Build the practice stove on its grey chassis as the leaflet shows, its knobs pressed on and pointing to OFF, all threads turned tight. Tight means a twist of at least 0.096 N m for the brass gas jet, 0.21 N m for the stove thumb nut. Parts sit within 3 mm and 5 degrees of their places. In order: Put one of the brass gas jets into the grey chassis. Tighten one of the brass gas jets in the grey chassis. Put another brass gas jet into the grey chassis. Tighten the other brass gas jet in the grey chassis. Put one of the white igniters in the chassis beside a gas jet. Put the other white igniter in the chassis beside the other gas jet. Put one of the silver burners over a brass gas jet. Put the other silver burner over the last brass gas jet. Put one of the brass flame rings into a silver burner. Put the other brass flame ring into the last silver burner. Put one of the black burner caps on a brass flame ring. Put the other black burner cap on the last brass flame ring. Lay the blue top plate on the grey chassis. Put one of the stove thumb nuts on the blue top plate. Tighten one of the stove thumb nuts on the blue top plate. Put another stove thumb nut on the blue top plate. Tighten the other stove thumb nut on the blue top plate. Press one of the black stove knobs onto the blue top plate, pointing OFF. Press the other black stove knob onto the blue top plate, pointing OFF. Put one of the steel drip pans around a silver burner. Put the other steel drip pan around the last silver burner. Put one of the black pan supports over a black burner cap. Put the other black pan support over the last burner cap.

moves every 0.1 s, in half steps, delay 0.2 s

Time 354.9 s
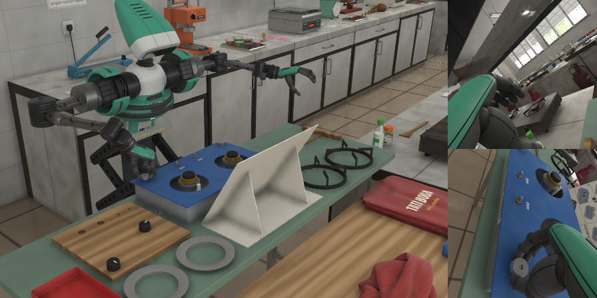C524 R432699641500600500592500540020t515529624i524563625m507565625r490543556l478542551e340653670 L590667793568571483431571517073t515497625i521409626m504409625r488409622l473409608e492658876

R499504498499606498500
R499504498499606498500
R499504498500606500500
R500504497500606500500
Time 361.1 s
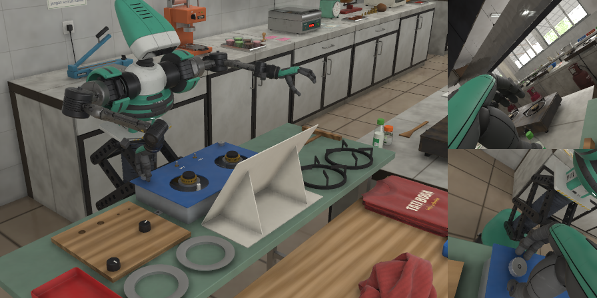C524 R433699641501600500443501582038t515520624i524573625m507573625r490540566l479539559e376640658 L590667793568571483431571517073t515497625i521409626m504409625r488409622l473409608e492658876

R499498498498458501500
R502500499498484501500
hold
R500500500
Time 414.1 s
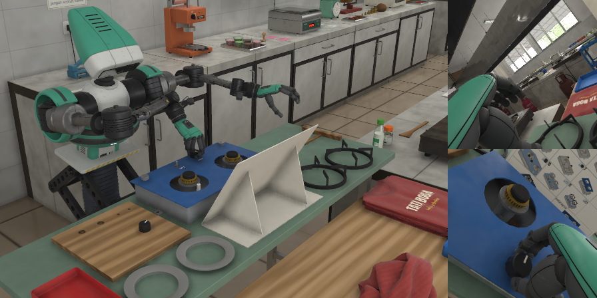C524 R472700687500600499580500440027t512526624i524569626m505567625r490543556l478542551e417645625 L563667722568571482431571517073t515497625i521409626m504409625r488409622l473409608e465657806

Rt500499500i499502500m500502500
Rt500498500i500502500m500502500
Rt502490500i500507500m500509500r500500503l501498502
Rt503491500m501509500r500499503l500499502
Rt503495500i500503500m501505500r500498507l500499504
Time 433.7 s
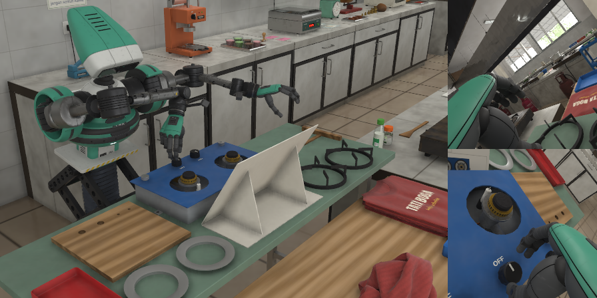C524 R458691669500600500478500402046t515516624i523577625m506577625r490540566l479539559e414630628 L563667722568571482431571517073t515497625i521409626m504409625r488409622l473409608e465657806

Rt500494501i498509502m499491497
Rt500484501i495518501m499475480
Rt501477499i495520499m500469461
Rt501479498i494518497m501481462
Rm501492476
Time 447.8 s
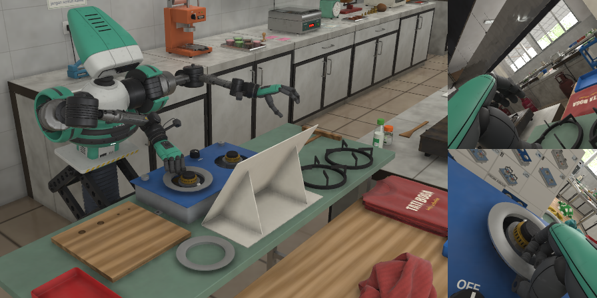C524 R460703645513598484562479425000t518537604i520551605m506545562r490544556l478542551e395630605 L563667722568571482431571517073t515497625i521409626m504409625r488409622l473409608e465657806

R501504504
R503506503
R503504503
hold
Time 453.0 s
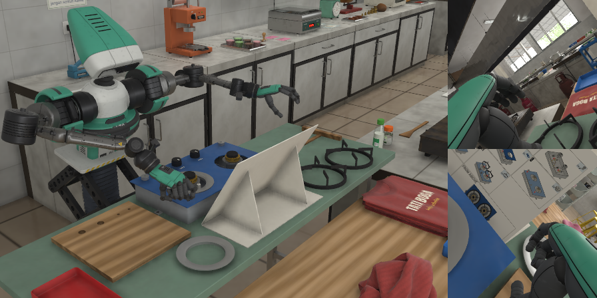C524 R467700591516599496595483473030t516516607i516578607m506544574r490540566l479539560e354635590 L563667722568571482431571517073t515497625i521409626m504409625r488409622l473409608e465657806

R512518397498470501500e525564489
R513520395498468501500
R511528402500468503500
R511534412498470501500
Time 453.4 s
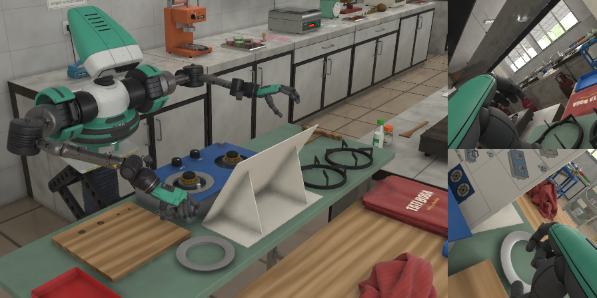C524 R470703569515599499599485494030t516516607i516578607m506544574r490540566l479539560e357643588 L563667722568571482431571517073t515497625i521409626m504409625r488409622l473409608e465657806

R508538435498476501500
R503538461498482501500
R500522482
R499508493
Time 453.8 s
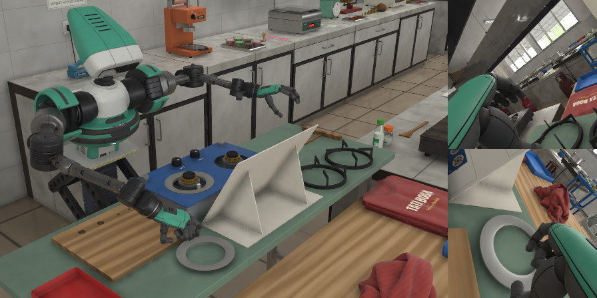C524 R472711554513599503598486514030t516516607i516578607m506544574r490540566l479539560e370655590 L563667722568571482431571517073t515497625i521409626m504409625r488409622l473409608e465657806

R499500498499500498500
hold
hold
R502514499
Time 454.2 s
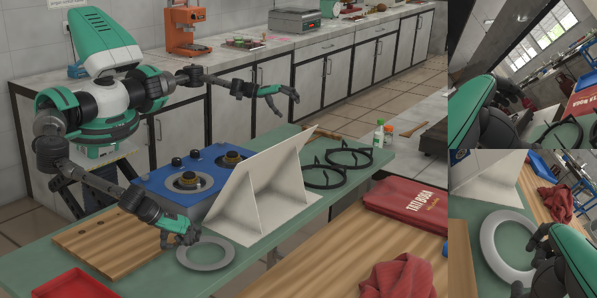C524 R472713552514599503598486516030t516516607i516578607m506544574r490540566l479539560e374658591 L563667722568571482431571517073t515497625i521409626m504409625r488409622l473409608e465657806

R502530499498500501500
R500536500
R500532500
R500528500
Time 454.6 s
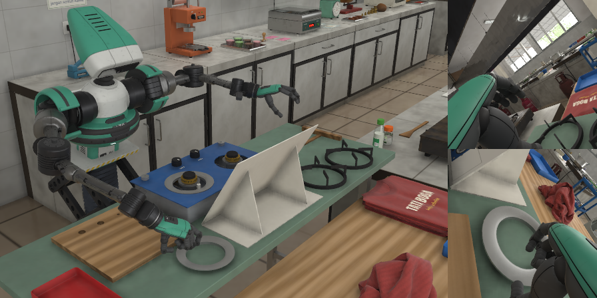C524 R472717552513599502598487517030t516516607i516578607m506544574r490540566l479539560e375659591 L563667722568571482431571517073t515497625i521409626m504409625r488409622l473409608e465657806

R498526501
R498514501
hold
R500506500
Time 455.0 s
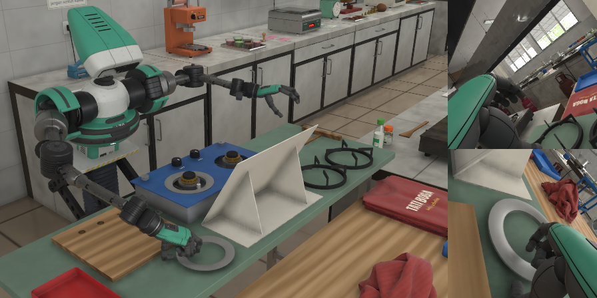C524 R472722552513599502598486517030t516516607i516578607m506544574r490540566l479539560e376662592 L563667722568571482431571517073t515497625i521409626m504409625r488409622l473409608e465657806

hold
Rt501504499i500497500
Rt501506499i501495500
Ri501495500
Ri501495500
R501504502i500495500
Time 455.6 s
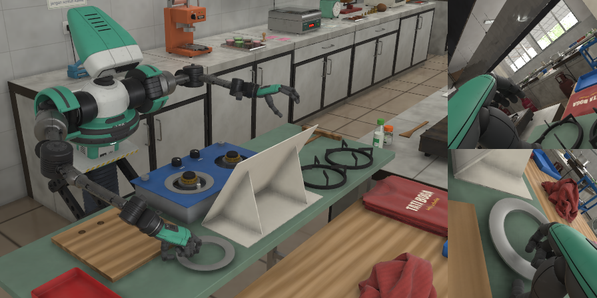C524 R472722552513599502598487517026t516519606i516575608m506544574r490540566l479539560e376663592 L563667722568571482431571517073t515497625i521409626m504409625r488409622l473409608e465657806

Rt500502500i500495500
Rt500497501i501495500
Ri501495500
Ri501495500
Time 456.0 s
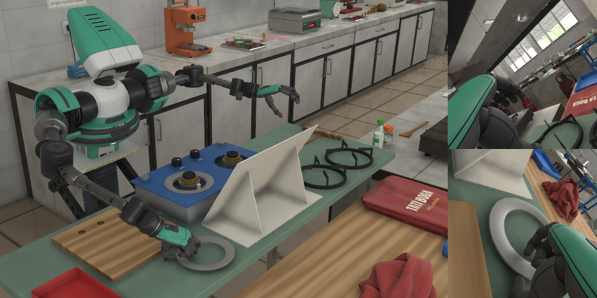C524 R472722552513599502598487517019t516522606i517569608m506544574r490540566l479539560e376663592 L563667722568571482431571517073t515497625i521409626m504409625r488409622l473409608e465657806

Ri500495500
Ri500495500
Ri500495500
Ri500495500
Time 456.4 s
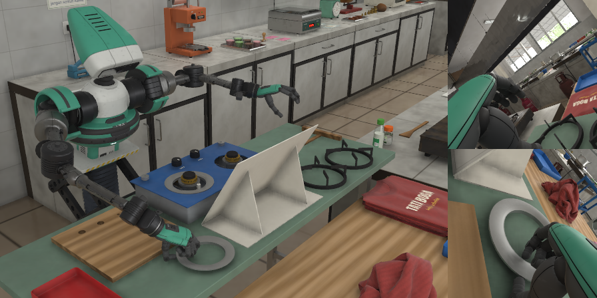C524 R472722552513599502598487517018t516521606i518563608m506544574r490540566l479539560e376663592 L563667722568571482431571517073t515497625i521409626m504409625r488409622l473409608e465657806

Ri501495500
Rt500502500i500497498
Rt501511498i502491494m500500497r500500498l500500498
Rt502519494i504484489r500500497
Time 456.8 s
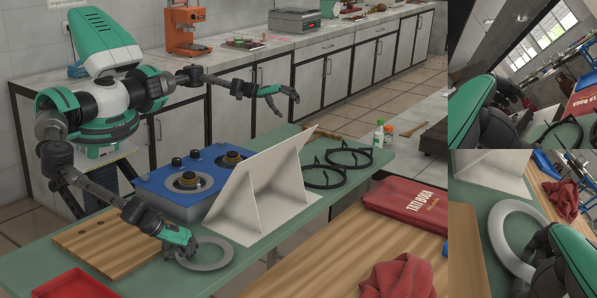C524 R472722552513599502598487517015t516520606i519557608m506544574r490540566l479539560e376663592 L563667722568571482431571517073t515497625i521409626m504409625r488409622l473409608e465657806

Rt502520493i504483488m500500497r500500497l501500497
R500500500t502517493i503486493m500500497r500500497
Rt502517493m500500497r500500497l501501497
R500500500t502517492i503484492m500500497r500500497
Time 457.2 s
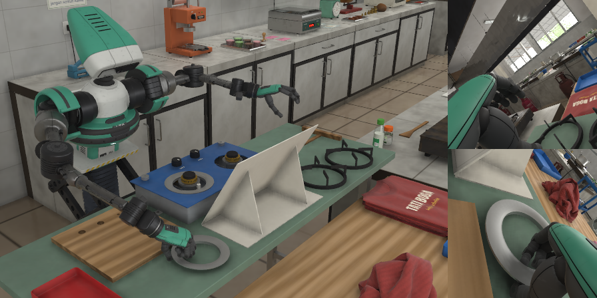C524 R472723552513599502598487517000t517532604i520548602m507544571r490540563l479539557e376663592 L563667722568571482431571517073t515497625i521409626m504409625r488409622l473409608e465657806

Rt502519490i504481486m500500497r500500497l500500498
R500502500m500500497r500500497l500500498
Ri505480484m500500497l500500498
hold
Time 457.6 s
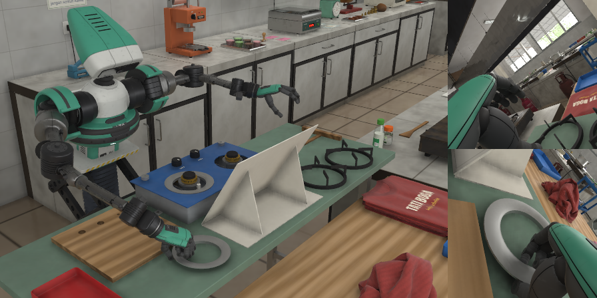C524 R472723552514599502598486517000t518535605i520548606m507544567r491540560l479539554e376663592 L563667722568571482431571517073t515497625i521409626m504409625r488409622l473409608e465657806

Ri505481484m500501498r499501498l500501499
hold
R500504500
Rm500500499r500502499l500501499
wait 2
R500498500500500494500
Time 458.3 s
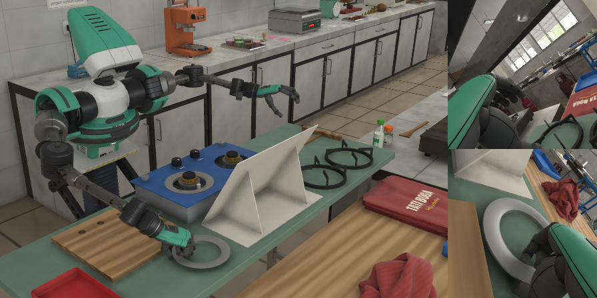C524 R472723552514599502598486517000t517535605i520548606m507545563r490542556l478541551e376663592 L563667722568571482431571517073t515497625i521409626m504409625r488409622l473409608e465657806

R500490500502500487500e478498493
R499486498503500485500e475500492
R499480498503500485500e476502494
R498478501501500486500i505480482r500501499
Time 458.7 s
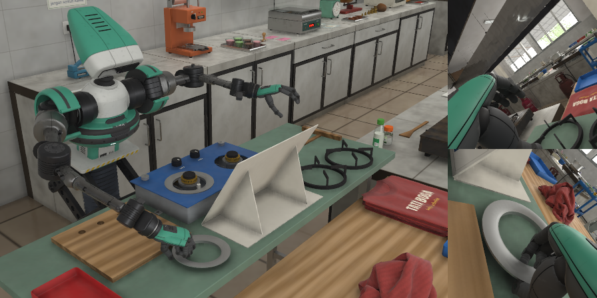C524 R472722552519598503597481516000t517535606i520548606m507545563r490542556l478541551e374663591 L563667722568571482431571517073t515497625i521409626m504409625r488409622l473409608e465657806

R498476501502500487500
R500472500
R500468500502500496500
R500466500502500496500
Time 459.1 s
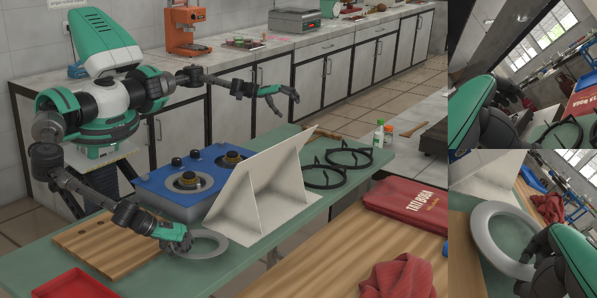C524 R472718552528596504595471516000t515536605i520548606m507545563r490543556l478541551e370664590 L563667722568571482431571517073t515497625i521409626m504409625r488409622l473409608e465657806

R498468501
R498480501t506516491
R500492500
hold
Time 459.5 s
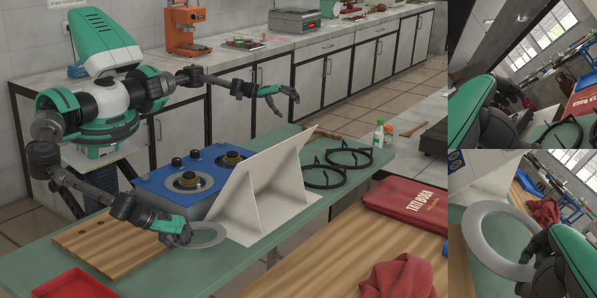C524 R472711552530595505594470516000t514536605i520548606m507545563r490543556l478541551e368662590 L563667722568571482431571517073t515497625i521409626m504409625r488409622l473409608e465657806

hold
R481476508499504498500
R462454520499508498500
R446440538500512500500t507516492i505480481e404452490
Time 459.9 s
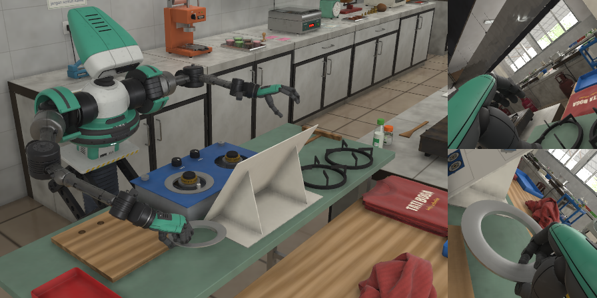C524 R472711552530595505594470516000t514536605i520548606m507545563r490543556l478541551e368662589 L563667722568571482431571517073t515497625i521409626m504409625r488409622l473409608e465657806

R443442562501516502500
R452448583501516502500
R467456597500516500500
R483462604501516502500
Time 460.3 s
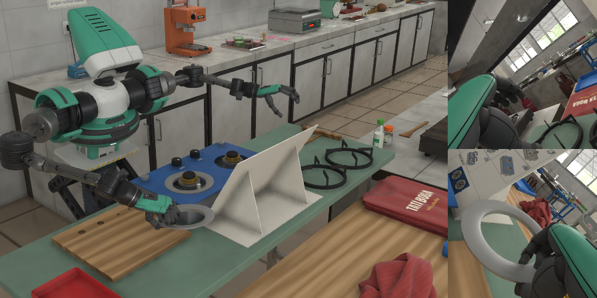C524 R463701559530595502595470508000t514536605i520548606m507545563r490543556l478541551e349653588 L563667722568571482431571517073t515497625i521409626m504409625r488409622l473409608e465657806

R493468609503516500500
R503476611503516500500
R510480610501516502500
R518484608501516502500e527476498
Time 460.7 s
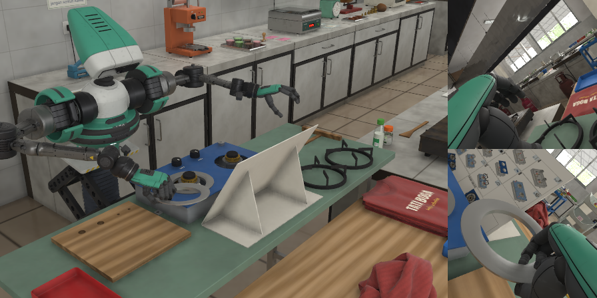C524 R458692583530595498595470495000t514536605i520547606m507545563r490543556l478541551e337646590 L563667722568571482431571517073t515497625i521409626m504409625r488409622l473409608e465657806

R523486607501516502500
R528488607502516499500
R530494606503518500500t508516491i505481480
R534492605503518500500e593478502
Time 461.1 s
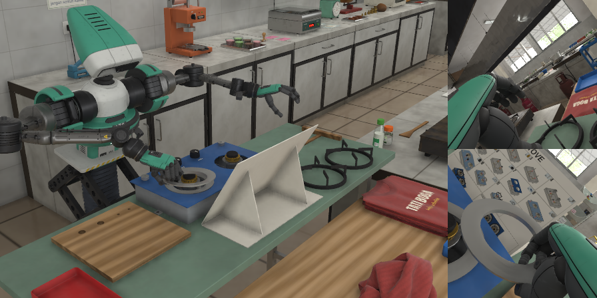C524 R462689606528596494594471484000t514536605i520547606m507545563r490543556l478541551e342642589 L563667722568571482431571517073t515497625i521409626m504409625r488409622l473409608e465656806

R537490605500516500500
R540490605500516500500
R541490604500516500500
R543492603500516500500e624480544
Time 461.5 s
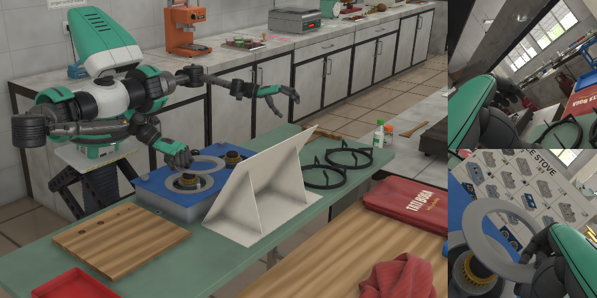C524 R468688625528596492592471474000t514535605i520548606m507545563r490543556l478541551e360638589 L563667722568571482431570517073t515497625i521409626m504409625r488409622l473409608e465657806

R544492601500518500500e623476558
R546492600500518500500t508516492e617480569
R546492600500516500500e606486575
R549498600502516499500e601498585
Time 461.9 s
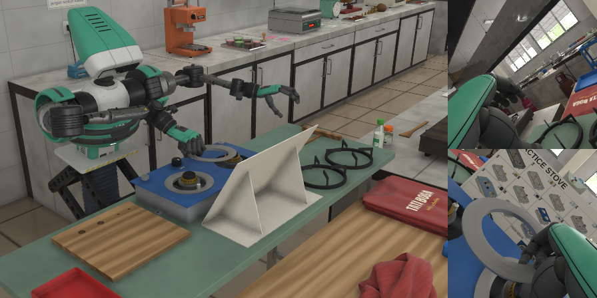C524 R478686649526596488588472461000t515535605i520548606m507545563r490543556l478541551e386634598 L563667722568571482431571517073t515497625i521409626m504409625r488409622l473409608e465657806

R549506598500516500500e592506590
R548512593500514500500e585526593
R542524583500514500500e572558581
R530534556502510499500e548572554
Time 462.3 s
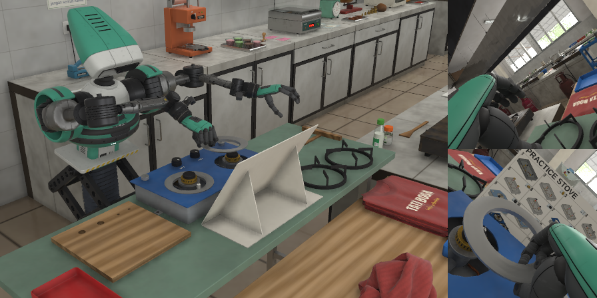C524 R488686669524596485582472451000t515535605i520547606m507545563r490543556l478541551e407633616 L563667722568571482431571517073t515497625i521409626m504409625r488409622l473409608e465657806

R513538528502506499500e525564526
R504526507500504497500
hold
hold
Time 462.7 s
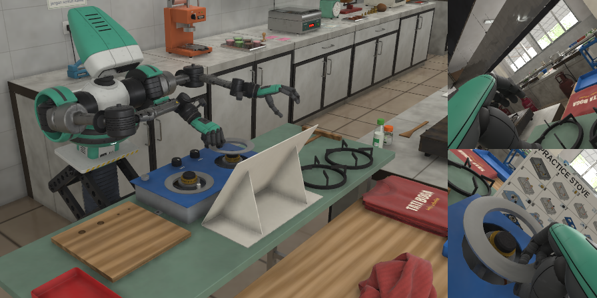C524 R494694679522596484579473445000t515535605i520547606m507545563r490543556l478541551e418645628 L563667722568571482431571517073t515497625i521409626m504409625r488409622l473409608e465657806

R498498501
R500500500
R500512500501500502500t509516493i506480480e502522499
R500524500503500503500e502540499
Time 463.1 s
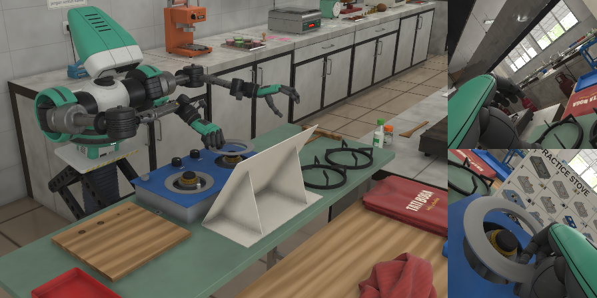C524 R494694679523596484578472445000t515535605i520547606m507545563r490543556l478541551e419647628 L563667722568571482431571517073t515497625i521409626m504409625r488409622l473409608e465657806

R500530500505500506500e500536497
R500526500508500509500
R498524501508500512500
R498520501508500512500
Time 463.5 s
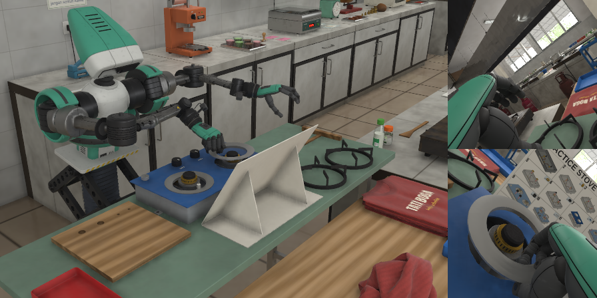C524 R494699680520597486579476444000t516534606i520547606m507545563r490543556l478541551e419652628 L563667722568571482431571517073t515497625i521409626m504409625r488409622l473409608e465657806

R498514501506498508500
hold
hold
hold
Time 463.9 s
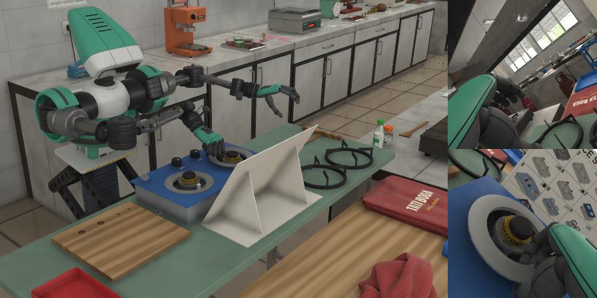C524 R494703680513599491581484443000t516534606i520547606m507545563r490543556l478541551e419655628 L563667722568571482431571517073t515497625i521409626m504409625r488409622l473409608e465657806

R500502500
R502506499
R500508497
R500506497500502500500
hold
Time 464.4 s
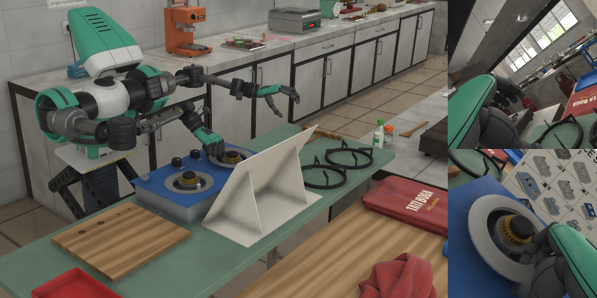C524 R494704680513599491581484444000t516534606i520547606m507545563r490543556l478541551e418656627 L563667722568571482431571517073t515497625i521409626m504409625r488409622l473409608e465657806

R500500500
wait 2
R497498503t504509497i503489491
R495498504t500501500i500499500
R495498504t500499500i500501500
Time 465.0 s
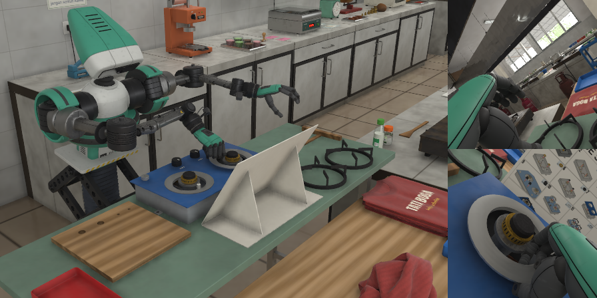C524 R494705679513599491581485443000t516534606i520547606m507545563r490543556l478541551e418656628 L563667722568571482431571517073t515497625i521409626m504409625r488409622l473409608e465657806

R494498502t501498500
R493498504t501497500i500500499
R493498504t501497500i500501500
R495498504t501491499i498512500m500499504r500499504l500500502
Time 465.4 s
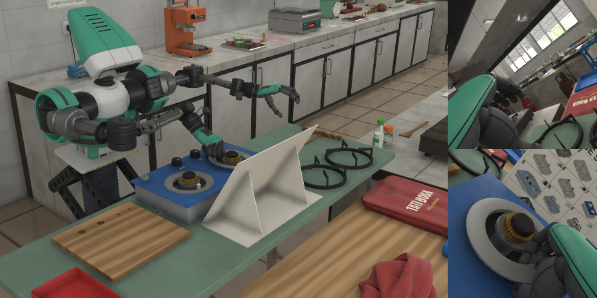C524 R493704680513599491581484443000t515533607i520550607m507545563r490543556l478541551e418656628 L563667722568571482431571517073t515497625i521409626m504409625r488409622l473409608e465657806

R495498504t500486500i497522500r500499503l500499503
R494498505t499486498m500500506r500498506l501498506
R493498504t499487499i499509500m499500506r500499504
R493498504t501491499i500501501m499500506l500500503
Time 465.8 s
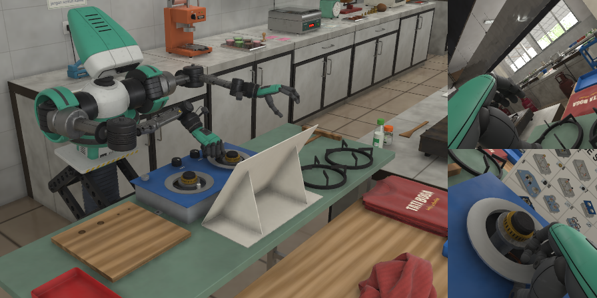C524 R492704681513599491581484443010t516526606i519557607m507544565r490542558l478541552e418656628 L563667722568571482431571517073t515497625i521409626m504409625r488409622l473409608e465657806

R497498505m500500505r500500502l500500502
R500496518496500495500t501496497r500500502l500500502
R506490532494500492500t501498497m500500501r500500502
R510486536492500491500t500500498r500500502
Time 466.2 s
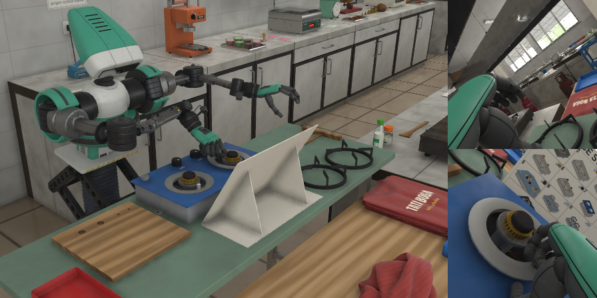C524 R491704682513599491581485443028t516514607i517570608m506544573r490541563l478540558e419656628 L563667722568571482431571517073t515497625i521409626m504409625r488409622l473409608e465657806

R510488533494500492500t500504499
R508494519495500494500t501505499r500499501
R507500505t500506500
R507504496t500505500e497516497
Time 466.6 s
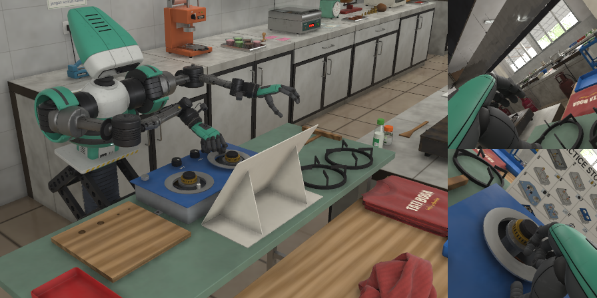C524 R493701688518597487580478444026t517516607i517570608m506544574r490541565l478539559e422655634 L563667722568571482431571517073t515497625i521409626m504409625r488409622l473409608e465657806

R506504495t500504500e497522497
R505506496t500503500
R505504496
R505506496
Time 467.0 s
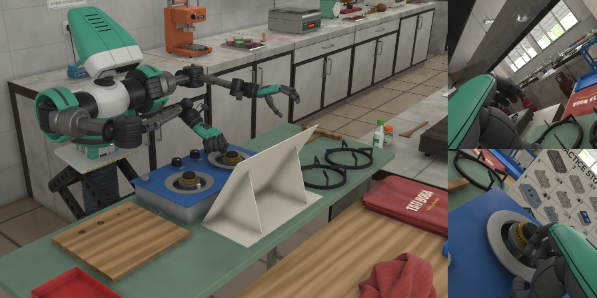C524 R494702689519597486579476444020t517522607i517570608m506544574r490540566l478539559e422658635 L563667722568571482431571517073t515497625i521409626m504409625r488409622l473409608e465657806

R505504496
R497496500
R493486504
R494468505
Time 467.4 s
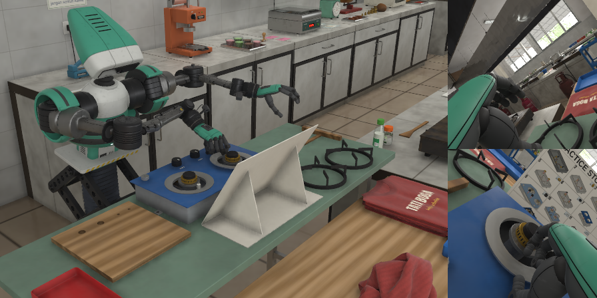C524 R495703688519597486579476444018t517523607i517570608m506544574r490540566l478539559e422658635 L563667722568571482431571517073t515497625i521409626m504409625r488409622l473409608e465657806

R495454504e501470502
R498448501e500464500
R500450500e499470498
R500470500
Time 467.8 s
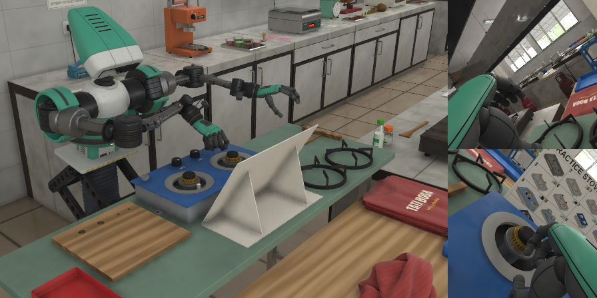C524 R494699689519597486579476444018t517524607i517570608m506544574r490540566l478539559e422655635 L563667722568571482431571517073t515497625i521409626m504409625r488409622l473409608e465657806

hold
R500498500
hold
hold
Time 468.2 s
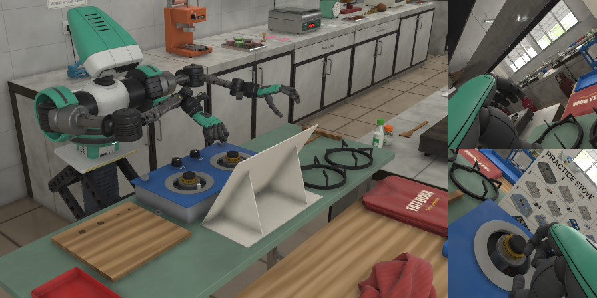C524 R494691689519597486579476444018t517524607i517570608m506544574r490540566l478539559e422651635 L563667722568571482431571517073t515497625i521409626m504409625r488409622l473409608e465657806

Lt500502500i500498500m500499500r500501500
Lt500506500i501493500m500495500r500517497l500506502
Lt500511499i502491499m501490500r501543479l503532499
Lt500512499i502491499m502487500r502545459l507551478
Lt500509499i501493499m502490500r502528451l505542454
Li501495499l502517458
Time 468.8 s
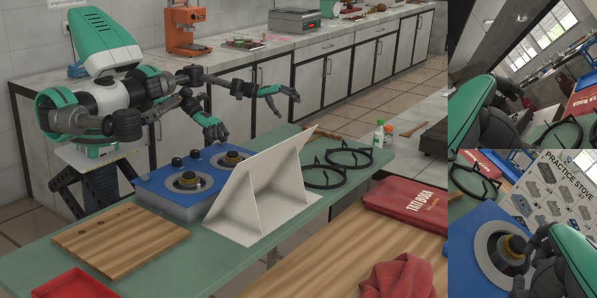C524 R494691689519597486579476444018t517524607i517570608m506544574r490540566l478539559e422651635 L563667722568571482431571517086t515503624i522402626m505404626r488432616l474422611e465657806

Ll500500475
Lr500500498l500499493
R499498496 L500500497500500503500t500498501i500503501m500503500r500500499l500499496
R489496472500502497500 L510510484497500515500t500492501i500508501m500508499l500499498
